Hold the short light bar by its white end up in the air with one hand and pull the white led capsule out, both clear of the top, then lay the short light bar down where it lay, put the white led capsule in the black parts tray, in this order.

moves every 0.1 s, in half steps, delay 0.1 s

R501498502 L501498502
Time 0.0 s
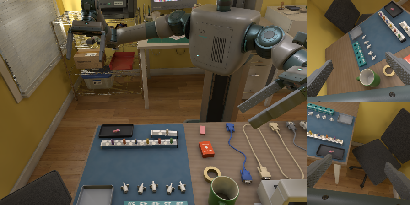C537 R421599458492567427401489500128e431614567 L557592351422561489520542589128e667613370

R501494502 L501494502
R501482502e500486497 L501482502e497486500
R501466502e500468497 L501466502e497468500
R502448503e500452500 L502448503e497452500
R502438503e498444494 L502438503e495444496
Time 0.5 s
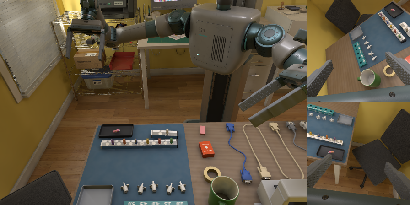C537 R421596458493567427401489500128e431612566 L556590351422561489520542589128e666610370

R502434503e497442492 L502434503e492442496
R501438502e497444492 L501436502e492444496
R501444502e499448496 L501444502e496450498
R501444502e499448496 L501446502e496450498
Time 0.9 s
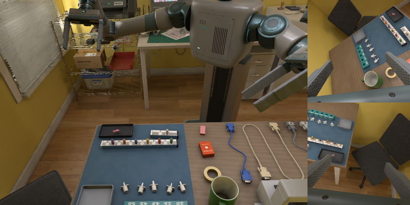C537 R421585458493568427401489500128e430601566 L557579351422561489520542589128e666600369

R501446502e500450497 L501448502e497450500
R501446502e499448498 L501446502e497450500
R501452502e500452500 L501452502e498452501
R501462502e502460503 L501462502e502460503
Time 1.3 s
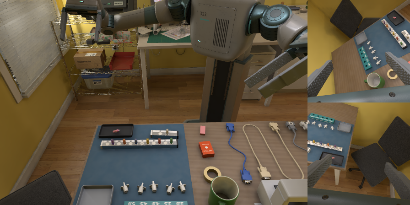C537 R421576458493568427401489500128e430592566 L557570351422561489520542589128e666591369

Le502476503
hold
hold
hold
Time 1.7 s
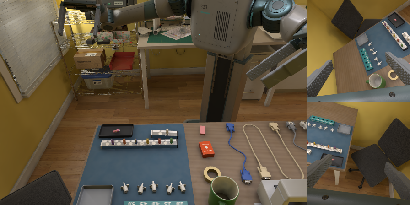C537 R421572458493568427401489500128e431587567 L557565351422561489520542589128e667585370

hold
L502496503
R504498502 L501498504
R509508496500494500500 L495502511502498499500
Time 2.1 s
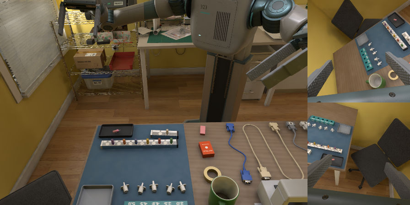C537 R421572458493568427401489500128e431587567 L557565351422561489520542589128e667585370

R520520486500488500460 L488510518503494498460
R537544469502476499460 L477520530507490495460
R551564455502466499460 L467528540508488494460
R564580445502460496460 L456536553511486495460
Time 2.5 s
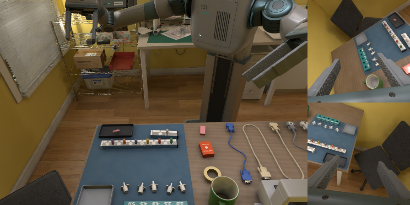C537 R425577455500568427401489491083e431589565 L554568354423563487517539590088e665585369

R569584442502456496460 L451542559513484494460
R573586440502454496488 L447546564514482492480
R573586440502454499500 L446548567514480492500
R572588442502454499500 L446548569514480492500
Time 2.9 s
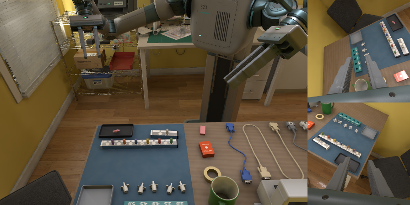C537 R437592444521569430407492464041e432598557 L545576364428567485509531595032e657587366

R572588442503454498500 L446548569516480491500
R570586444502454496500 L446548569516482491500
R572586442502454496500 L445548568516482491500
R572586445503454498500 L443548569514482492500e406504488
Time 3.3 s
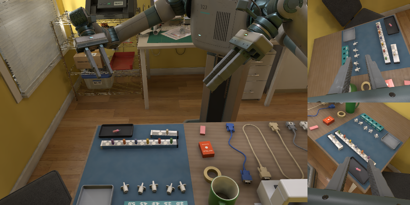C537 R449608433541569440421494439041e435606545 L535585376434573483498522598032e641590363

R572588445503454498500 L444548571514480492500e407494489
R571586448502454499500 L446546569514480492500e413482490
R569586449502454499500 L446546569516480491500e414474492
R571586451502454499500 L446548569516482491500e414474496
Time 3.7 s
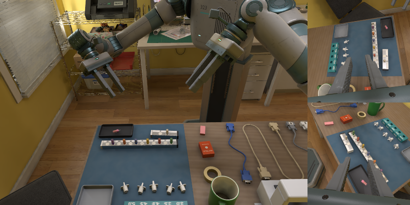C537 R462624423557569456442496419041e440613530 L525594388440578481487514598032e624590361

R570586454503454498500 L446548569516482491500e412476500
R571586455503454498500 L450546564514482492500e413482505
R571582458502456499500 L454540559514484492500e421480506
R569576469502460499500 L461536552513486494500e434480507
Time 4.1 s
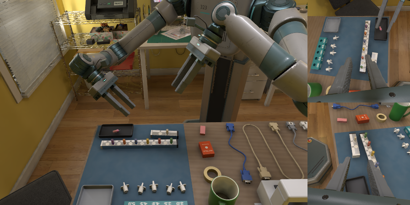C537 R474640414569568475467499406041e446617513 L515602400446582482476506597032e608585361

R563566478500464500500 L467530547511488495500e442486508
R549548490501474502500 L476522536507490495500e456492506
R535532498501482502500 L482514527505494497500e469492505
R518514502 L490506514e487494502
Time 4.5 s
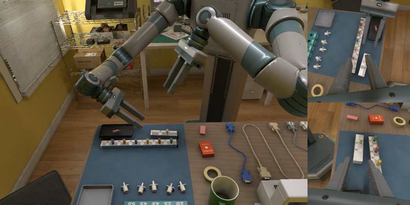C537 R484651410573568491488500401041e454618499 L509608407451585483469501595032e597582362

L496502508
hold
hold
hold
hold
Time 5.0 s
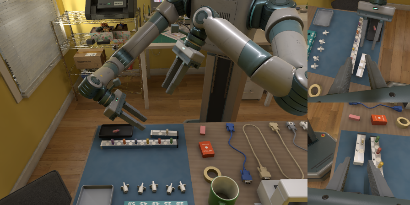C537 R486652410573568493490500401041e455619498 L508609408451586484469500595032e595581362

R501498502
L502496503
hold
R502496503 L502496503
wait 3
R508506501
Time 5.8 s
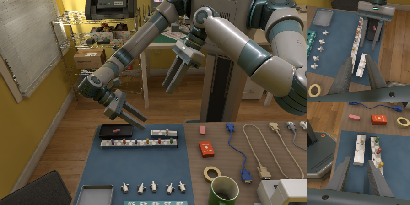C537 R486652410573568492490500401041e455619498 L509608409451586484469500595032e595581362

R519516499
R534532496
R544542494500498500500
R548544496
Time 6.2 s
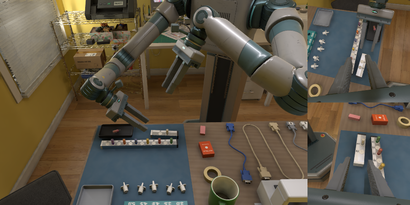C537 R488655410573568493490500401041e456620498 L508608409451586484469500595032e595581362

R547542497
R538534498
R530526498
R522518500
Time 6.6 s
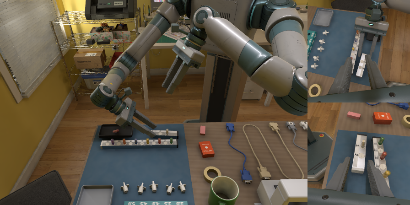C537 R496663409573568493491500400041e460625497 L509608409451586484469500595032e595581362

R514510500
hold
R504500502
hold
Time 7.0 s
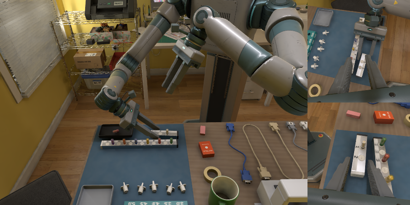C537 R499665408573568493491500400041e462626497 L509608409451586484469500595032e595581362

R501498502500500500460
hold
hold
hold
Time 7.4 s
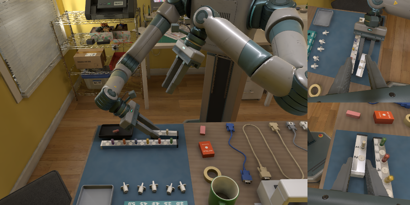C537 R499665408573568493491500400029e462626497 L509608409451586484469500595032e595581362

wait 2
R501486502 L497506502
R500470503 L492514499
R497444502e493484493 L483528497
R488424501e488474489 L477540494
R469412497e482460481 L473548492500498500500
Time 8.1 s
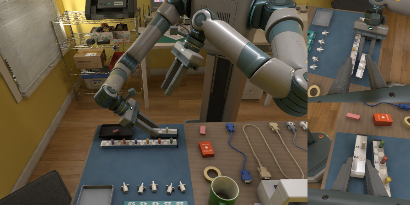C537 R499661408573568493491500400029e461625497 L507611408451586484468500595032e595583363

R449412494 L472550491
R438422492 L473546492
R441436492e466434482 L475540493500500503500
R455456495e470444489 L482530495
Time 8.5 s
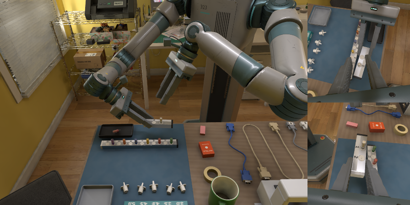C537 R491646407573568493491500400029e457617494 L502620406452586483468500595032e594589364

R469470497 L489520498
R486484500 L494510499
hold
hold
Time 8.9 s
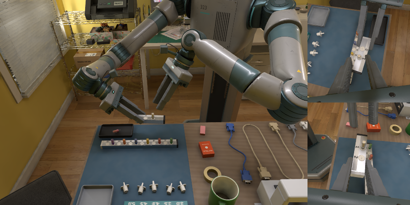C537 R485640406573568493491500400029e452610493 L499624405451586483468500595032e594592365

hold
L497508502
L490518500
L483532497
L479538495499502498500
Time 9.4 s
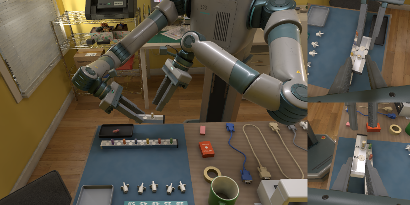C537 R485640406573568493491500400029e452610493 L498626405451585484468500595032e594593366

L481538497
L483530497
L489520498
L493512500
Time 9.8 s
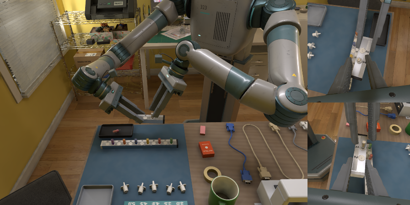C537 R484640406573568493491500400029e452610493 L495633404452586484469500595032e593597367

hold
hold
hold
L501498502500500500476
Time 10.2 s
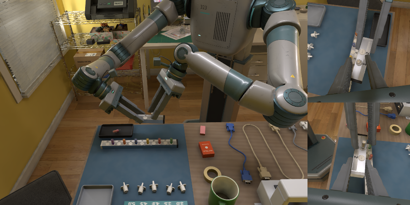C537 R485640406573568493491500400029e452610493 L493635404451586484469500595032e593598368

hold
hold
L501498502
L501498502500500500495
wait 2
L501494502
L501488502
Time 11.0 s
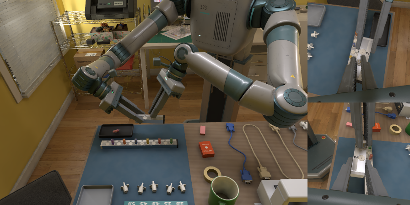C537 R484640406573568493491500400029e452610493 L493635404451586484469500595011e593598367

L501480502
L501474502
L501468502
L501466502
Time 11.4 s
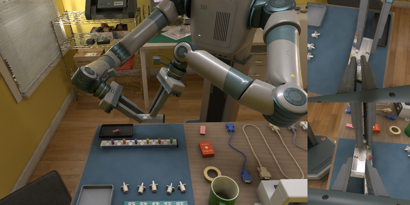C537 R485639406574567493491500400029e452610493 L494633404452586484469500595011e592597367

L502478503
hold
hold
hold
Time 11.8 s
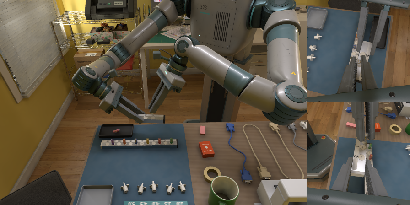C537 R485640406573568493491500400029e452610493 L493629404451586484469500595011e591594367

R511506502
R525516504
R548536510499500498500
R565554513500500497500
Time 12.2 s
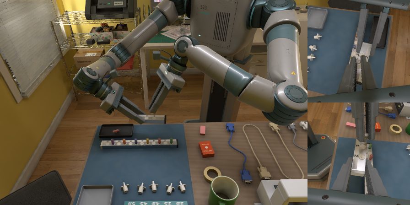C537 R486642406573568493491500400029e453611493 L493629404451586484469500595011e591594367

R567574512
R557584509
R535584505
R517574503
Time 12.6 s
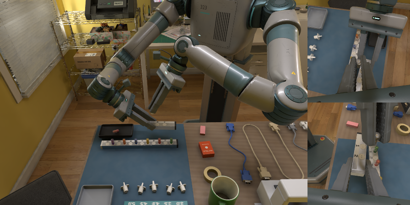C537 R497654408573568494491501400029e457620496 L494629404451586484469500595011e591594367

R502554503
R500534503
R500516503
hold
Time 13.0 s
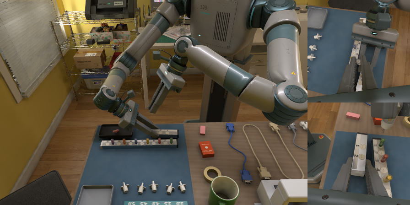C537 R499665408574567494491501400029e460624497 L493629404451586484469500595011e591594367

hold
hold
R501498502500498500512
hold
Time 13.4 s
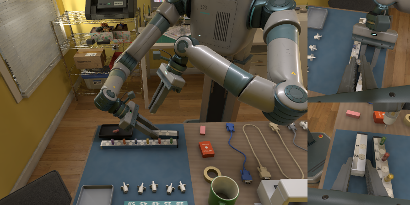C537 R499666408573568493491500400029e460624497 L494629404451586484469500595011e591594367

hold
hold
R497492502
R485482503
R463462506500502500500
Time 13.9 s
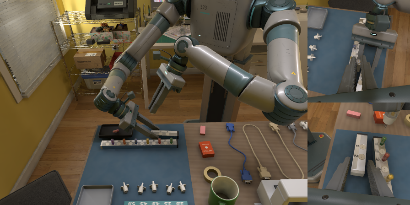C537 R499666408574568494492501400041e460624497 L494629404451586484469500595011e591594367

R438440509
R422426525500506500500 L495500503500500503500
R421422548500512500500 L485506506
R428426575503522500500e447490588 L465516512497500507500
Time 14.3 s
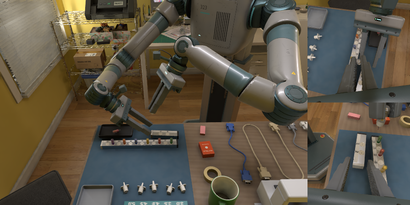C537 R489657410573568493490501400041e455619498 L493629404451586484469500595011e591595367

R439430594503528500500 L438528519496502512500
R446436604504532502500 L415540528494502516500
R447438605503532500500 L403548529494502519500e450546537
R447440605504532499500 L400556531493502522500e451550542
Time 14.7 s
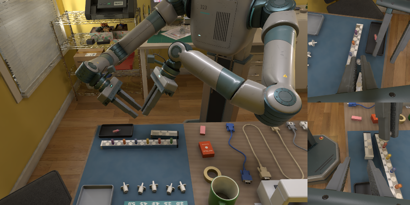C537 R477645424570569482474501403041e445618518 L484633406446583483469500595011e586599370

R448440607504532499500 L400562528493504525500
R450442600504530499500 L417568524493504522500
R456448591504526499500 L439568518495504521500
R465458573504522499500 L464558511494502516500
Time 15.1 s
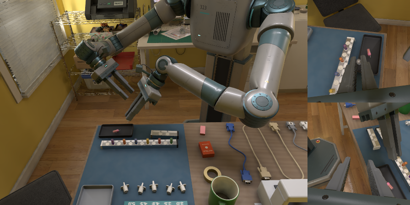C537 R468634443565570470455503411041e439614542 L466645412437575481471500596011e578608378

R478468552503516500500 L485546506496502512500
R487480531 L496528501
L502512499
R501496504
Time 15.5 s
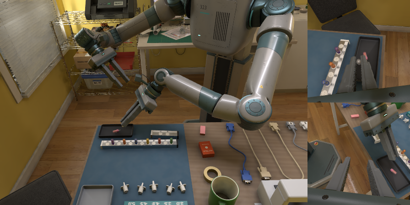C537 R462628454561570464445504416041e437610556 L461654413431569480472500596011e580616382

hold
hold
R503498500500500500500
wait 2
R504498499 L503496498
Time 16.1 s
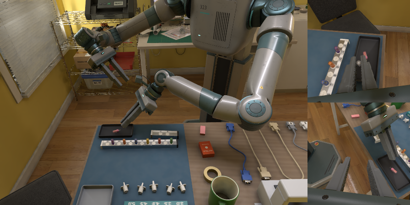C537 R462628454561570464446505416041e437610557 L461654413431569480472500596011e580617382

hold
R504498499
hold
hold
L503510500
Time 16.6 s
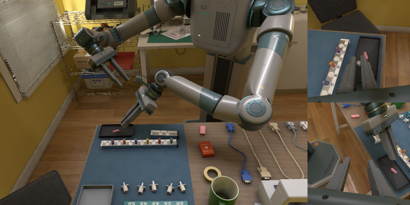C537 R462628454561570464446505416041e437610556 L461654413431569480472500596011e580616382

L503522500
L502532499500500503500
L502530499
L502526499
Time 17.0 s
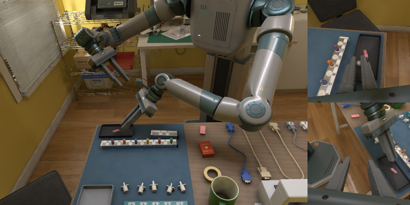C537 R462628454561570464446505416041e437610556 L461658412430569480472500596011e581618383

L503516500
L501508502
hold
hold
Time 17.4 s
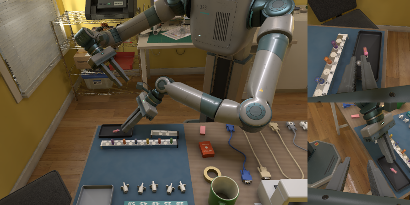C537 R462628454561570464446505416041e437610556 L461661413430568480472500596011e582621384

hold
L502498499500500500510
hold
hold
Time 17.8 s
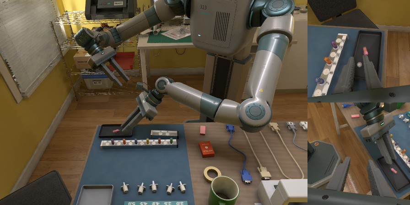C537 R462628454561570464446505416041e437610556 L461661412430569480472500596021e582621384

hold
L504494499
L508484501e497486492
L514468502
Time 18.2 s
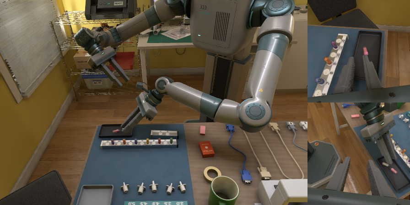C537 R462628454561570464446505416041e437610556 L461661412430569480472500596021e582621384

L525442507500500497500
L538420513503500493539
L556406517504500485500
L570406520505500479500
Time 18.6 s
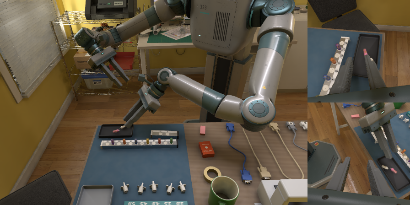C537 R462628454561570464446505416041e437610556 L466651414432570480472500596045e582616381

L573416520507500475500e485430469
L567430519507500475500
L549448515506500481500
L535466512504500488500
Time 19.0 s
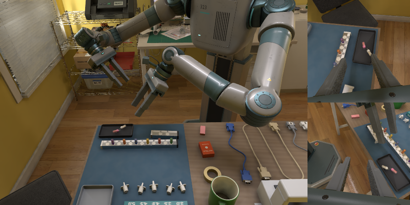C537 R462628454561570464446505416041e437609557 L477637417442579483472500596060e580605376

L519482506
hold
hold
hold
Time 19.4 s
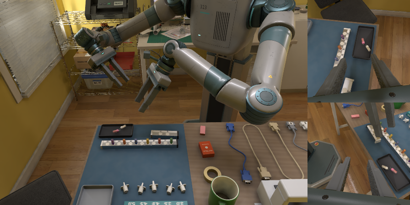C537 R462628454561570464446505416041e437609557 L480634418445582484472500596060e579601374

hold
hold
hold
hold
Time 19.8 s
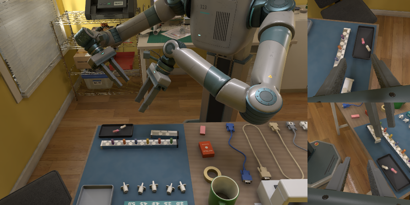C537 R462628454561570464446505416041e437609557 L480634418445582484472500596060e578601375

hold
hold
hold
hold
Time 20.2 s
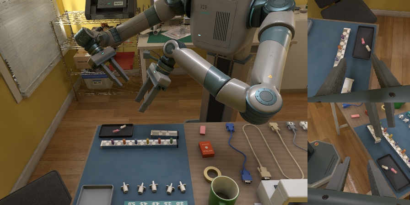C537 R462628454561570464446505416041e437609557 L480634418445582484472500596060e578601375

done
